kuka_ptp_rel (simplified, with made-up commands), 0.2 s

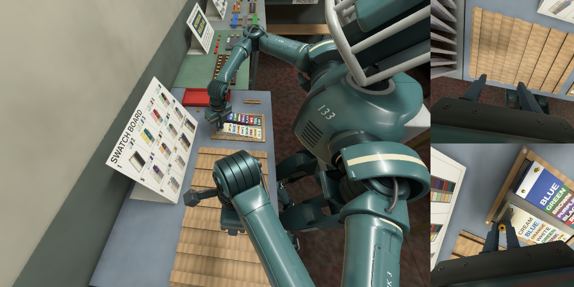R joints 93 41 -105 110 -93 77 -63, 422 -156 851, 0 0 -100, -75 -66 0, 15. L joints 94 72 -69 127 -73 109 57, 329 290 1031, -1 0 -100, -1 -100 0, 66. Torso joints 346. Base. Camera 331 442 1515, 12 -60 -79, -99 -12 -5

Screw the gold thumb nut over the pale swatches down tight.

R: PTP_REL {A1 -0.79, A2 0.41, A3 0.95, A4 0.12, A5 -0.38, A6 0.22, A7 25.65}
R: GRIP(9.9)
